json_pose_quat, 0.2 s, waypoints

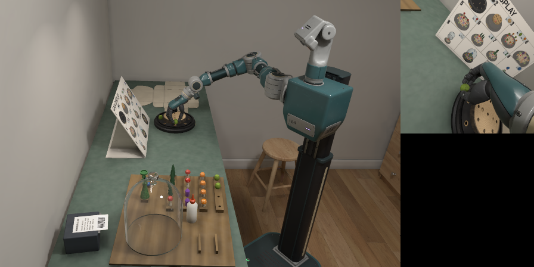R 247 -648 96, 0 1 -100, 91 -41 -1, 17, tips 15 30 124, 23 62 126, 6 63 125, -10 43 57, -22 41 52. Base. Camera 1236 729 965, -57 -67 -49, -78 62 6
{"arm": {"position": [0.247, -0.648, 0.096], "rotation": [0.004, -0.838, -0.545, -0.001], "gripper": 0.017, "thumb": [0.015, 0.030, 0.124], "index": [0.023, 0.062, 0.126], "middle": [0.006, 0.063, 0.125], "ring": [-0.010, 0.043, 0.057], "little": [-0.022, 0.041, 0.052]}, "base": [0.000, 0.000, 0.000]}

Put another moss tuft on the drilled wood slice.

{"arm": {"position": [0.221, -0.690, 0.085], "rotation": [0.001, -0.832, -0.555, -0.002], "gripper": 0.002, "thumb": [0.016, 0.037, 0.123], "index": [0.023, 0.057, 0.124], "middle": [0.006, 0.059, 0.123], "ring": [-0.010, 0.043, 0.056], "little": [-0.021, 0.041, 0.052]}}
